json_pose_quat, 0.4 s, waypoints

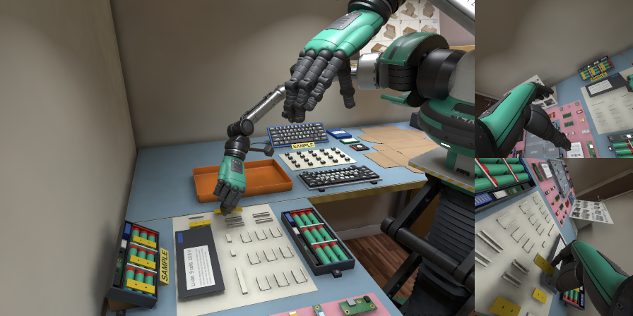R 575 -288 74, 42 -10 -90, 24 97 1, 7, tips 15 31 125, 15 62 126, 6 44 67, -10 41 59, -21 41 54. L 519 -9 408, 0 0 -100, -100 0 0, 96, tips 15 12 123, 21 -106 124, 4 -106 125, -13 -107 122, -28 -104 102. Base. Camera 833 347 531, -39 -82 -41, -90 44 -3
{"right": {"position": [0.575, -0.288, 0.074], "rotation": [0.221, 0.117, 0.968, -0.024], "gripper": 0.007, "thumb": [0.015, 0.031, 0.125], "index": [0.015, 0.062, 0.126], "middle": [0.006, 0.044, 0.067], "ring": [-0.010, 0.041, 0.059], "little": [-0.021, 0.041, 0.054]}, "left": {"position": [0.519, -0.009, 0.408], "rotation": [0.000, 0.707, -0.707, 0.000], "gripper": 0.096, "thumb": [0.015, 0.012, 0.123], "index": [0.021, -0.106, 0.124], "middle": [0.004, -0.106, 0.125], "ring": [-0.013, -0.107, 0.122], "little": [-0.028, -0.104, 0.102]}, "base": [0.000, 0.000, 0.000]}

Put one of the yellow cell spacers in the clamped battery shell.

{"right": {"position": [0.479, -0.152, 0.077], "rotation": [0.253, 0.114, 0.960, -0.026], "gripper": 0.000, "thumb": [0.015, 0.039, 0.123], "index": [0.016, 0.055, 0.124], "little": [-0.021, 0.041, 0.053]}}
